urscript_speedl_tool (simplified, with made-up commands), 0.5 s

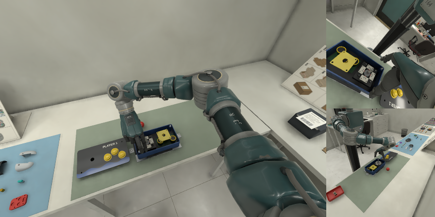R -101 525 327, 4 100 1, 38 0 -93, 96, tips 15 -12 123, 23 105 124, 7 106 125, -10 40 66, -21 39 59. Base. Head -20 46. Camera 607, 0 72 69, 100 0 0

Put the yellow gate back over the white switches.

speedl(in_tool([0.015, -0.001, -0.052, 0.01, 0.00, -0.42]), a=5)
rq_move(68)
set_thumb([0.000, 0.037, 0.002])
set_index([0.002, -0.029, 0.002])
set_middle([0.000, -0.038, 0.000])
set_ring([0.000, 0.000, 0.000])
set_little([0.000, 0.000, 0.000])
set_base([0.000, 0.000, 0.000])
set_head([0.00, 0.00])
